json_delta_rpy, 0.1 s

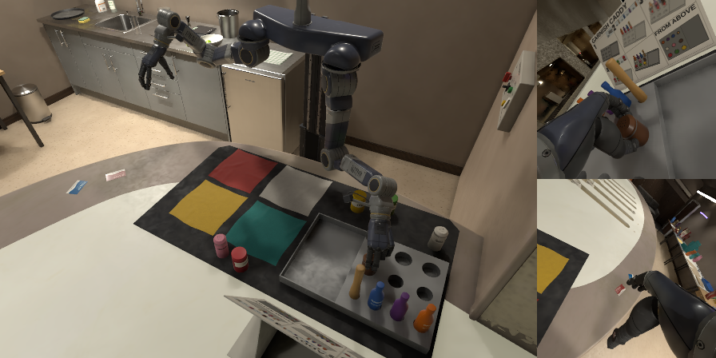R 420 -421 389, 0 0 -100, 100 0 0, 96, tips 15 -12 123, 21 106 124, 4 106 125, -13 107 122, -28 104 102. L 378 580 79, 20 13 -97, -81 -53 -24, 38, tips 15 -17 124, 24 -70 125, 6 -69 126, -11 -43 56, -22 -42 51. Base. Camera 1011 797 989, -51 -53 -67, -69 72 -4

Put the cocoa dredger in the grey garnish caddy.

{"left": {"grip": 0.37, "thumb": {"thumb_x": -1.5, "thumb_y": 18.8, "thumb_z": 3.1}, "index": {"index_x": 1.1, "index_y": -9.2, "index_z": 2.1}, "middle": {"middle_x": 0.1, "middle_y": -8.3, "middle_z": 2.5}}}
